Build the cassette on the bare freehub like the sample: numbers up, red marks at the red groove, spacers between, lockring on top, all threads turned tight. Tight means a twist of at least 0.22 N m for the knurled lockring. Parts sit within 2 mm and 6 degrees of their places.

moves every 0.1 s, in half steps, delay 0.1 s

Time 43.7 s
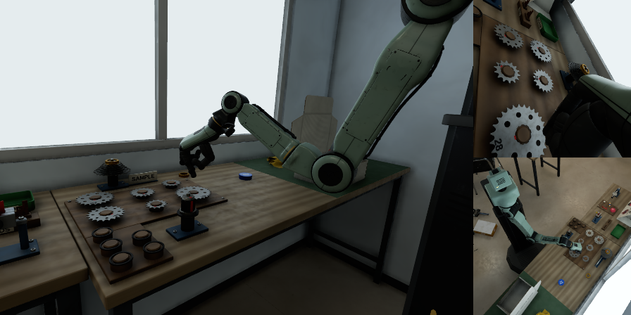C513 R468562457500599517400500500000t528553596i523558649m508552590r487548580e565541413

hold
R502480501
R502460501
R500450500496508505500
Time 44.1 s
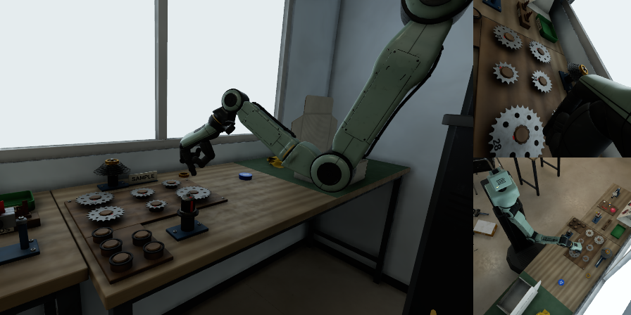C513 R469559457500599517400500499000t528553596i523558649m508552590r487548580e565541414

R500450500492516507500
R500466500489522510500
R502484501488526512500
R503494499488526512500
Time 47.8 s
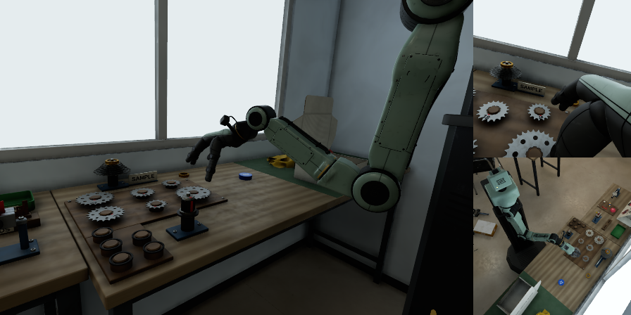C513 R473557455454588490450483585115t520487647i530625649m508626650r487548580e586547400

R514526498487530514500
R517526497487528514500
R516526498488524512500
R514524498490518508500
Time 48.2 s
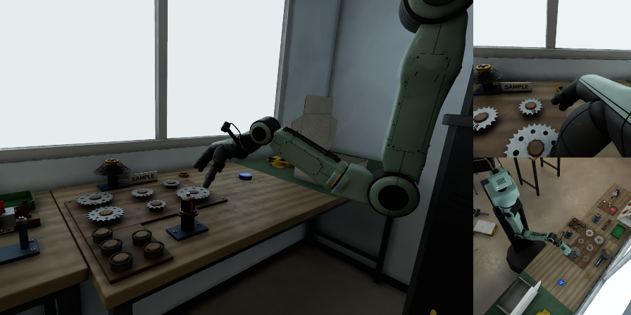C513 R477563455443582493471489595115t520487647i530625649m508626650r487548580e594547396

R512522497492514507500
R510516498496512505500
R505508498
hold
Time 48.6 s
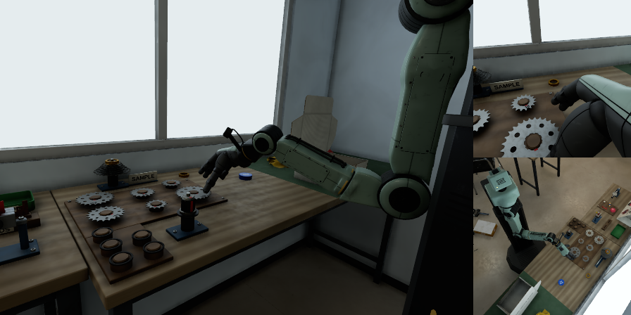C513 R479567454439579495482492598115t520487647i530625649m508626650r487548580e598547394

hold
hold
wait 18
R484508497
R467516496
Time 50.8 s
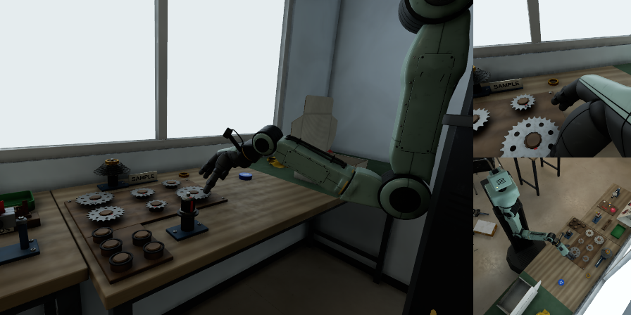C513 R478567454439579495481492598115t520487647i530625649m508626650r487548580e598547394

R462520496
R465522495
R476520496
R484518497
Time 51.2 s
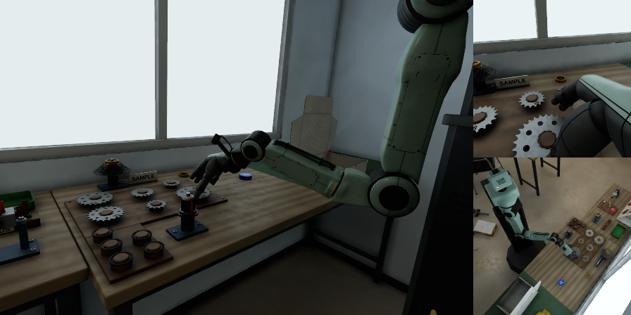C513 R470572453439579495481492598115t520487647i530625649m508626650r487548580e593547396

R492520499
R499520497
R502516495
R502508490
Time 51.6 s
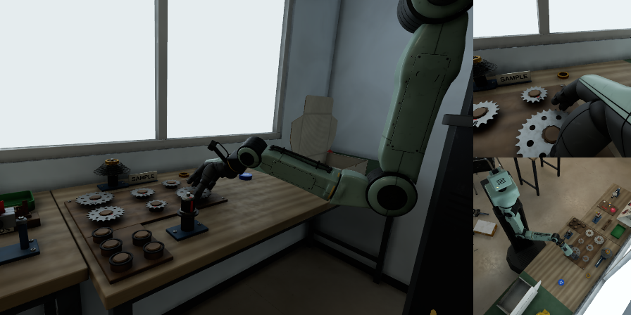C513 R469576453439579495481492598115t520487647i530625649m508626650r487548580e592547397

hold
hold
R500500500
Rt500508501i500493501m500496500
Rt500509501i500492501m500493500
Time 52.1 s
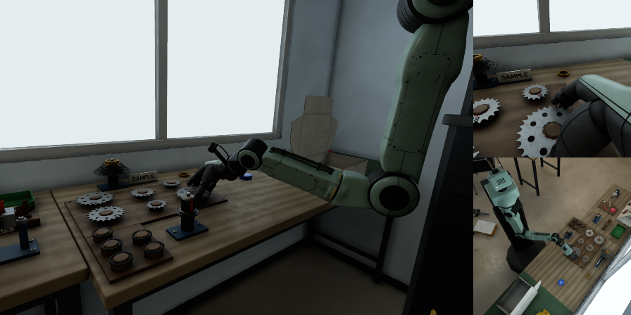C513 R469577451439579495481492598115t520487647i530625649m508626650r487548580e593547396

Rt499509501i500493501m500497500
Rt499503501i500500501m500501500
Rt499505502i500499501m500499501r500500498
R500502500500500500500t499508502i500497501m500496501r500500496
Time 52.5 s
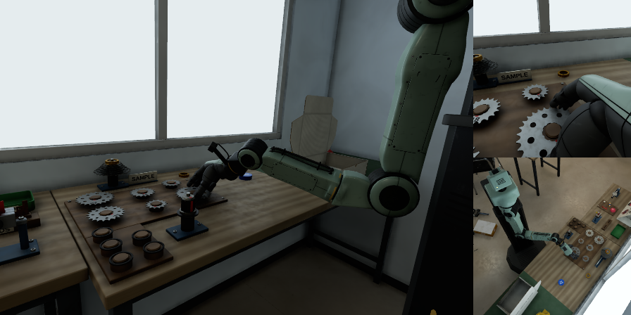C513 R469577451439579494481493598108t521494649i531619651m508624650r487548580e593547396

hold
Rm500496500r500500496
Rr500500497
Rr500500497
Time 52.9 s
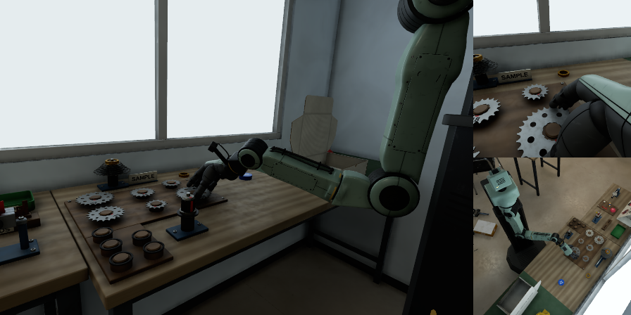C513 R469577451439579494481493598104t521496650i531617651m508623650r487548575e593547396

Rr500500497
hold
Rr500501497
R499500502
R501500503t498506501m501496500r500501497
R501492503
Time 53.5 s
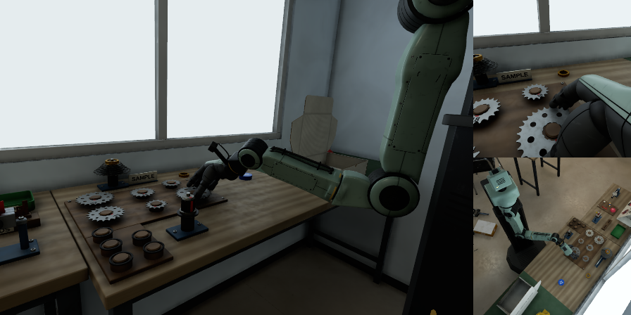C513 R469577451439579494481493598104t521496650i531617651m508623650r487549570e593547396

R501480503r499501498
R500466500
R500456496
R500440489t501505501m500495501r500502499
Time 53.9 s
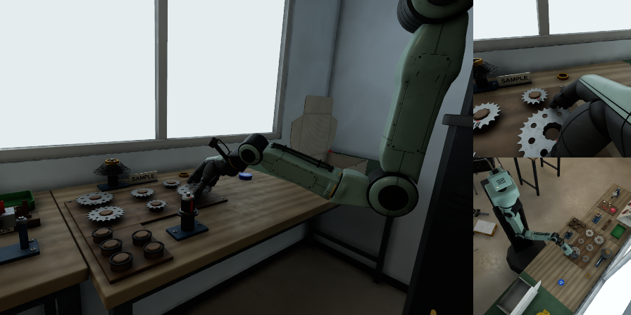C513 R470573452439579494481493598104t519497650i531616651m508623650r486550568e592547397

R502422481499502502500
R504418462499504502500
R505428436499506502500
R505448417499508502500
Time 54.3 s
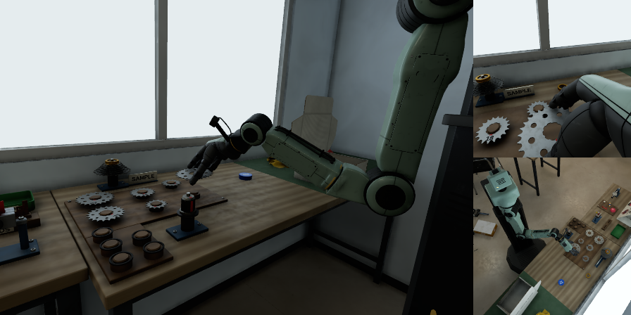C513 R470557447438578495483493598103t520497650i531616651m508623650r486552567e591547397

R506470404499508502500
R509486397497508501500
R510494395497508503500
R508500399498508504500t502505501i499499500
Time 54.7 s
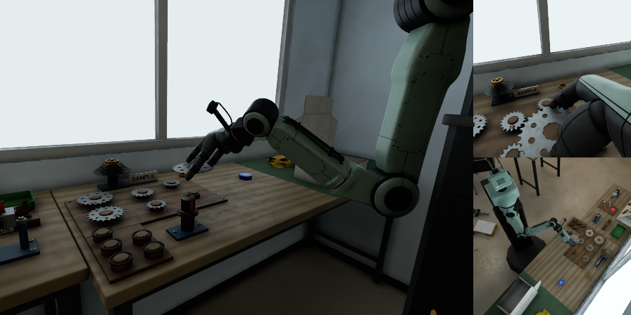C513 R472549427437577499490493599103t520497650i531616651m508623650r486552567e591547396

R508502405499506502500
R506504419497506501500
R504510438
R503516460498502499500
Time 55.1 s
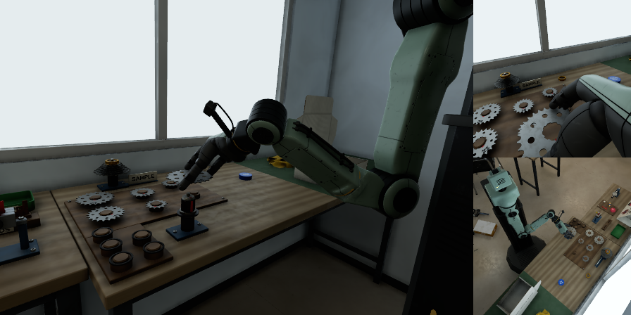C513 R474549407435576503497494600103t521497650i530615651m508623650r486552567e590547394

R503526475
R502532486
R500534496t499505501m501495500
R500526500
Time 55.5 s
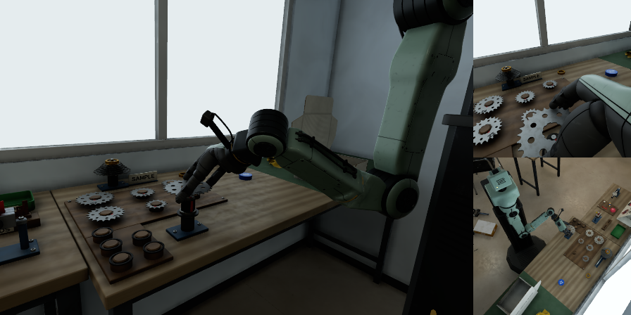C513 R474554400435576503498494600103t521497650i530615651m508623650r486552567e590547394

hold
Rt499505500m500498500
Rt499503500m500499500
Ri500499500
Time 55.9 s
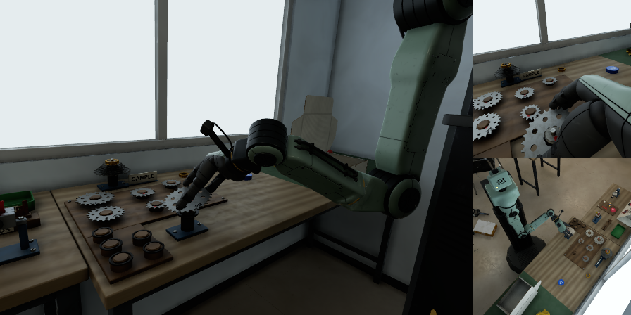C513 R474557400435576503498495600096t520502651i530615651m508620650r486552567e592547394

Rt500501500m500498500
Rt500501500
Ri500499500
Rt500501500m500497500
hold
Ri500499500
Rr500500501
Rt500495499i500503499m501500500r500499502
R501500498t500487498i500508499m500504500r500497507
Rt500483497i500511499m500506500r500498508
